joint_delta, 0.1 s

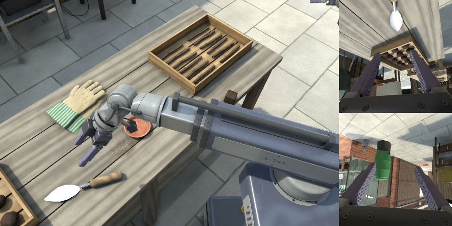R joints 0 77 121 0 -35 0, 844 -170 1094, 82 0 -57, 0 100 0, 80. L joints 72 3 60 -24 -61 42, 151 745 1039, -18 57 -80, -95 -31 0, 61. Torso joints 741. Camera -210 523 1761, 57 -4 -82, -1 -100 4

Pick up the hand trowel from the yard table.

R500500500500499500500 L505499498491501512500
